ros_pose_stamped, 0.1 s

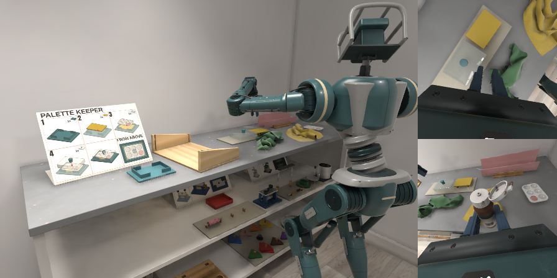R 453 -193 184, 72 49 -48, 57 -82 2, 30. L 544 253 165, 30 -31 -90, -71 -70 0, 20. Base. Camera -904 867 447, 94 -22 -27, -22 -97 0
right_pose: {position: {x: 0.4534, y: -0.1935, z: 0.1843}, orientation: {x: -0.820, y: -0.263, z: -0.486, w: 0.146}}
right_gripper: {position: 0.0304}
left_pose: {position: {x: 0.5444, y: 0.2530, z: 0.1655}, orientation: {x: 0.901, y: -0.376, z: 0.201, w: 0.086}}
left_gripper: {position: 0.0203}
base: {forward: 0.0000, left: 0.0000, turn_left: 0.000}

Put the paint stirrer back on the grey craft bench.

right_pose: {position: {x: 0.4534, y: -0.1940, z: 0.1843}, orientation: {x: -0.820, y: -0.263, z: -0.487, w: 0.146}}
right_gripper: {position: 0.0293}
left_pose: {position: {x: 0.5447, y: 0.2526, z: 0.1654}, orientation: {x: 0.901, y: -0.376, z: 0.200, w: 0.085}}
base: {forward: -0.0097, left: 0.0046, turn_left: 0.041}
